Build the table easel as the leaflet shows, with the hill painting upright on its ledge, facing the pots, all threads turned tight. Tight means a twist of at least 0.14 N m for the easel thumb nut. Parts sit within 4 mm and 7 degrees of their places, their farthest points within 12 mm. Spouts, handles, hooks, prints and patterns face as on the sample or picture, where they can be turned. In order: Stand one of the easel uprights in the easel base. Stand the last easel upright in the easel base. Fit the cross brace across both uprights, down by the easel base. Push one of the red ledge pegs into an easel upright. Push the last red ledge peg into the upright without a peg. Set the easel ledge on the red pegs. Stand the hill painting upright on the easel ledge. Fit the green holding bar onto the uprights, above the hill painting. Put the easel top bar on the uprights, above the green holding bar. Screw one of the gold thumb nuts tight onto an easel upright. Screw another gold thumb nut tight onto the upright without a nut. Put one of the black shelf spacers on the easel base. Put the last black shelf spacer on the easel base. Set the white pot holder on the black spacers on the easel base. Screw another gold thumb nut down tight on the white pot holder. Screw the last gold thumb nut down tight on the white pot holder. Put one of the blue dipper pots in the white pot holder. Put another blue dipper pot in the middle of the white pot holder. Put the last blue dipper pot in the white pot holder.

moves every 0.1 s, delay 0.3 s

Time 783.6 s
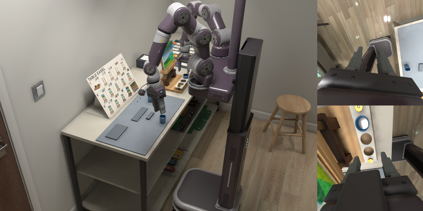C534 R551798798500600500592500462056e565674779 L507744596520596482442526577040e531628621

R494499497500500499500
hold
hold
hold
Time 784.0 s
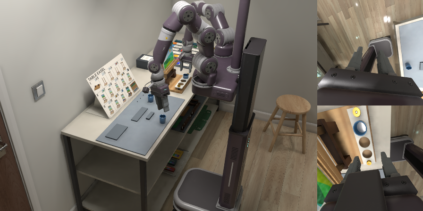C534 R552798798500600500592500462056e564674779 L509744597519596482442526577040e531628621

hold
R500501489500498500504
R496504477500495500500
R493506465500493500500
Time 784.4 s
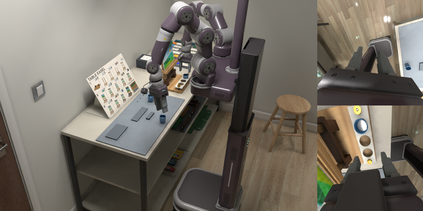C534 R552798798500600500592500462056e564674779 L509744596519596482442526577040e531628621

R490507456500492500500
R485508454500491500500
R480508456500490500500e478506471 Le499500500
R477507462500491500500e482508468 Le498500500
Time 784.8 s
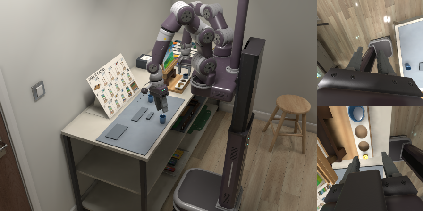C534 R549800785500600500596500471060e559674773 L508744596519596482442526577040e531628621

R477506470500492501500e483507473
R482504479500495501500e486505483
R488502487499497500500e490504489
R488502490499497500500e492503490
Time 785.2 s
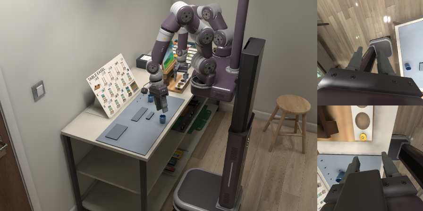C534 R540804769500600500599500483060e550677761 L508744596519596482442526577040e530628621

R484502488500496500500e490504487 Le500501500
R475503483500495501500
R466505478500493501500
R459506477500492500500
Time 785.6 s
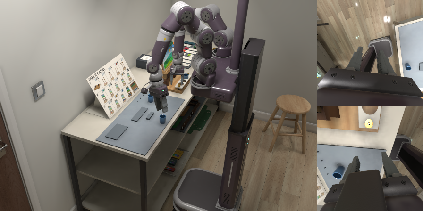C534 R534805763500600500599500489060e545679756 L508744596519596482442526577040e531628621

R456506479500493500500
R454505482499493501500
R453505485499493501500
R454504488500493501500
